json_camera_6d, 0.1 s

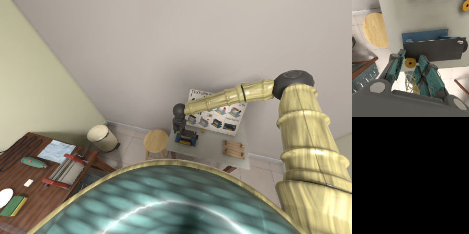R 23 107 863, 0 62 78, 80 47 -37, 35. Camera 866, 0 -62 -78
{"arm": {"position": [0.023, 0.107, 0.863], "rotation": [0.597, -0.625, 0.502, 0.802, 0.470, -0.369], "gripper": 0.035}}

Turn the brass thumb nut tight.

{"arm": {"position": [0.023, 0.107, 0.862], "rotation": [0.203, -0.764, 0.612, 0.979, 0.160, -0.124], "gripper": 0.035}}
